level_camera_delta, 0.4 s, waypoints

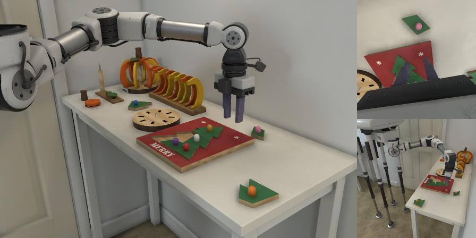R 142 371 926, 0 100 -1, 59 -1 -80, 36. Base. Camera 450, -1 38 93, 100 4 0

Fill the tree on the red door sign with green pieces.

R575517526501494499500 B500500500
